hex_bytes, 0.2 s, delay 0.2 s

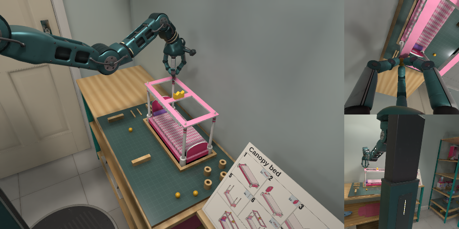R 18 526 971, 0 100 0, -91 0 -42, 11, tips 0 -14 152, 12 7 151, -12 7 151. Base. Camera 790, 1 62 78, 100 -2 0

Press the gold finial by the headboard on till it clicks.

80080181F800800800FF28008157FF800800800800800800800800800
